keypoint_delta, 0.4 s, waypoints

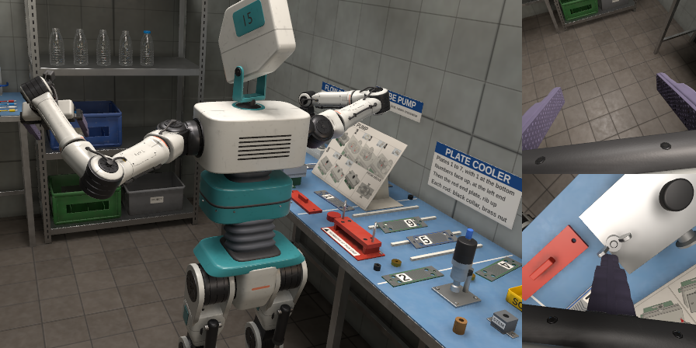R 224 706 2025, -1 100 1, 39 0 92, 0. L -556 499 1499, -5 66 75, 98 -10 16, 128. Base. Camera 833, 3 36 93, 100 -9 0

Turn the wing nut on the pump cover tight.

R456500499505500490496500502 L500500499 B500500500
